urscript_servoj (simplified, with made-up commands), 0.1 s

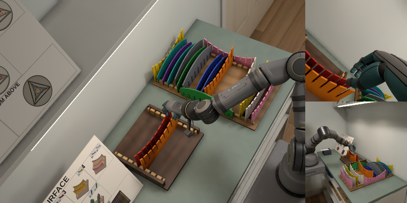R joints 66 53 83 126 -125 48 93, 539 27 170, 30 -4 -95, 95 -5 30, 13, tips 13 27 105, 18 52 105, 3 52 105. Torso joints 580. Base. Camera 10 623 1453, 40 -40 -83, -83 -55 -14
servoj([1.1460, 0.9197, 1.4503, 2.1962, -2.1894, 0.8439, 1.6166])
rq_move(214)
set_thumb([0.013, 0.027, 0.105])
set_index([0.018, 0.052, 0.105])
set_middle([0.003, 0.052, 0.105])
set_torso([0.580])
set_base([0.000, 0.000, 0.0000])

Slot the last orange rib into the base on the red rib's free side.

servoj([1.4058, 0.9550, 1.4661, 2.2466, -2.2926, 0.6742, 1.5415])
rq_move(213)
set_thumb([0.013, 0.026, 0.105])
set_middle([0.003, 0.053, 0.105])
set_base([0.000, 0.000, -0.0001])
